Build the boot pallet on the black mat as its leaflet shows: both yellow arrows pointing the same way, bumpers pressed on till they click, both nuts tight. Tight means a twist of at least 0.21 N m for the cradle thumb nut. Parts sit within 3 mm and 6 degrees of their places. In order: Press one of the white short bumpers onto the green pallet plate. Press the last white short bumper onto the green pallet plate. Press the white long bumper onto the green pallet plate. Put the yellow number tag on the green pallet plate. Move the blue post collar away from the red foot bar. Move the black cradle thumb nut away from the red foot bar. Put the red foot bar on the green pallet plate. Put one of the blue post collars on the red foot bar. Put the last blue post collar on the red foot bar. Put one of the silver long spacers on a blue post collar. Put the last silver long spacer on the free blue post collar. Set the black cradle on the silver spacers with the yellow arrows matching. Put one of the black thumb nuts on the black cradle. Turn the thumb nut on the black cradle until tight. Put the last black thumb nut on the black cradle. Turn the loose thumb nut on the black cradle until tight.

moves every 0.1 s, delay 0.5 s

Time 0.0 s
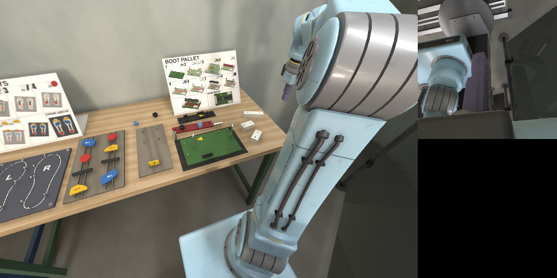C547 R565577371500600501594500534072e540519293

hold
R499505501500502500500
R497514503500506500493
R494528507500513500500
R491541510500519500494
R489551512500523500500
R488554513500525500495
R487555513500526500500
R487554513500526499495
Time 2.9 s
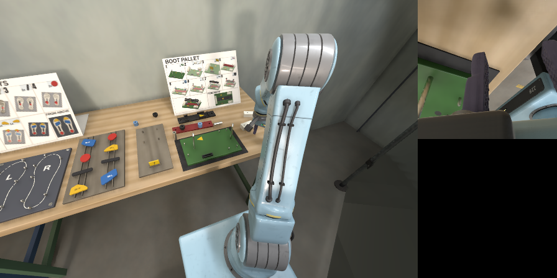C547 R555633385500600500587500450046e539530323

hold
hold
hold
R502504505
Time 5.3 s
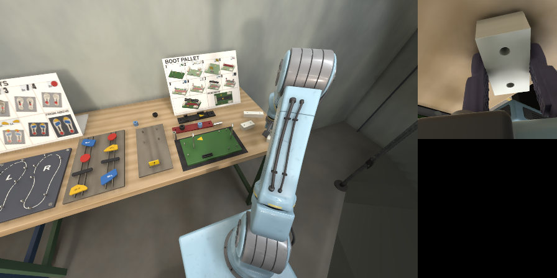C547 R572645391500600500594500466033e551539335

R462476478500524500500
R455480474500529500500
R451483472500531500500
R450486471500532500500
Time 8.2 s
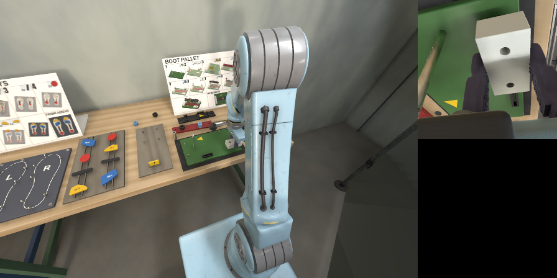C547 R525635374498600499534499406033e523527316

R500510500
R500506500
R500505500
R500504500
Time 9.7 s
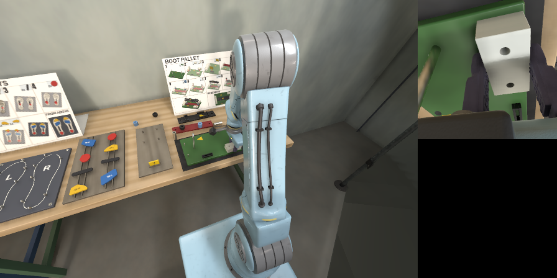C547 R525641374499600500533500406033e522529320

R500499500
R500495501
R500484502
R501472504500499499500
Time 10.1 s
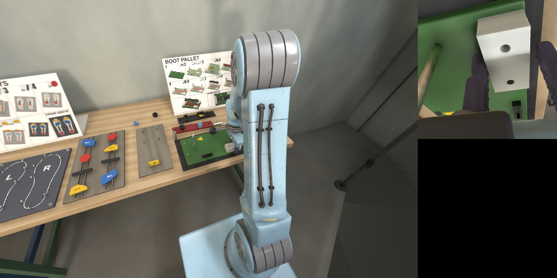C547 R525640374498600500533500405042e523528320

R503458505
R505450508501499498500
R509453511501499497500
R512465516501499496503
R518490525502498495500
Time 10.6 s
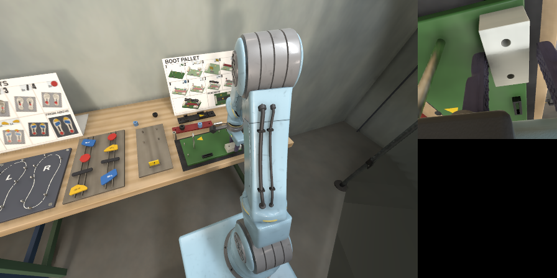C547 R525637374498600500533500405042e523527318

R524514532503497493503
R528530537504496492500e500517538
R529535538504496491500
R530537537504496491500
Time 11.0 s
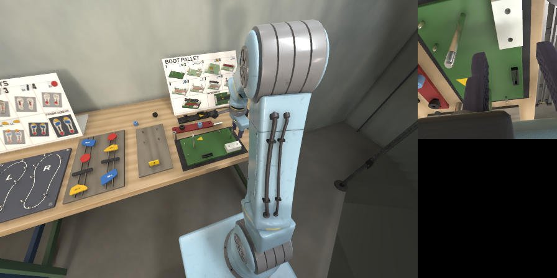C547 R527618378501600501534500406042e525523308

R527535535504496491500
R521526527503497493500
R514518519502498496500
R507510509
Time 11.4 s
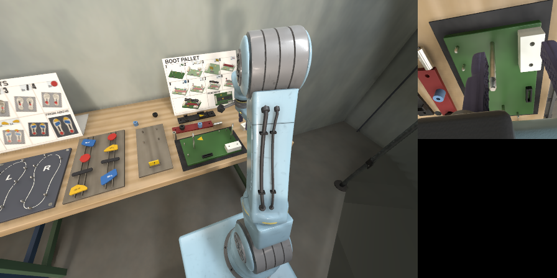C547 R537620390510599505538501408046e525527318

R503503502501500499500
R500500500
hold
R500501501
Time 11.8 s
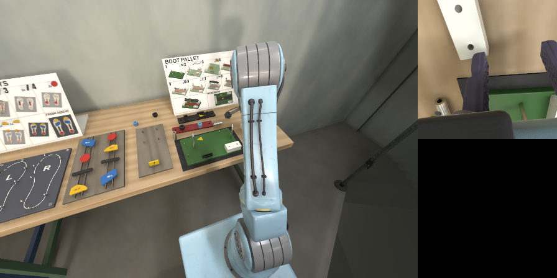C547 R548634404521597510543500410046e524537334

R498501506
R497502512
R496503517
R496504518500501500500
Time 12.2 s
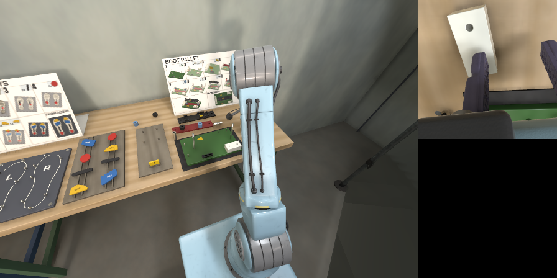C547 R550636407523597512544500410046e524539336

R498505513
R499506505
R500510501
R500515499
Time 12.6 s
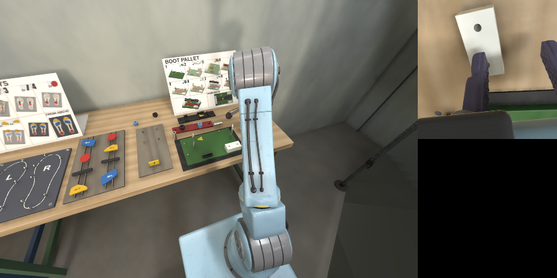C547 R549637410523597512544500410046e523541338

R501514498
R501508498
hold
hold
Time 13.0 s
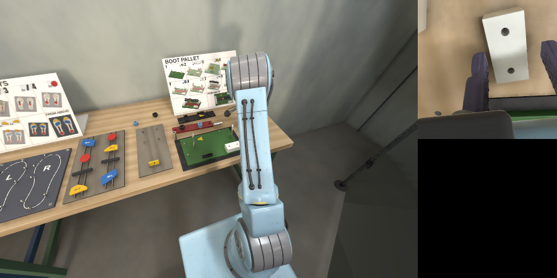C547 R548639415523597511543500410046e523544342

R500500500500500500460
R500500500500500500460
R500500500500500500460
R500500500500500500464
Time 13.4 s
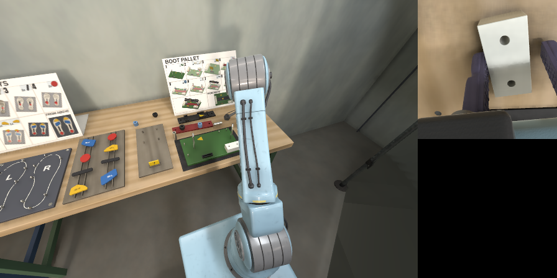C547 R548644414523597512543500410046e523546344

hold
hold
hold
hold
